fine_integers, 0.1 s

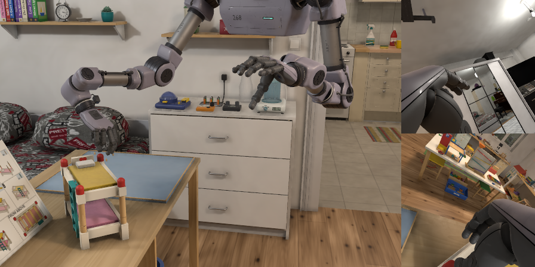R 503 -296 217, 0 1 -100, -8 100 1, 31, tips 15 24 125, 23 70 125, 5 70 125, -11 40 65, -27 38 60. L 476 232 478, 80 -27 -54, -56 -1 -83, 96, tips 15 12 123, 26 -105 124, 5 -106 125, -16 -106 122, -40 -102 103. Base. Camera 1386 816 679, -75 -60 -28, -62 78 0
50318,-29631,21665,-1261,31352,219,3117,1522,2376,12453,2254,6988,12503,500,6998,12497,-1129,3978,6549,-2702,3752,5959,47602,23236,47811,-15829,18079,-11377,9600,1504,1199,12309,2592,-10546,12443,500,-10623,12529,-1612,-10634,12168,-3973,-10204,10317,0,0,0

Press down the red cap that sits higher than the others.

50766,-29882,22666,-577,31369,218,3110,1507,2396,12438,2297,6990,12502,500,6982,12493,-1150,3976,6559,-2719,3753,5907,47602,23251,47788,-15839,18083,-11379,9600,1500,1196,12309,2592,-10542,12444,500,-10618,12530,-1612,-10634,12168,-3972,-10202,10319,12,0,0
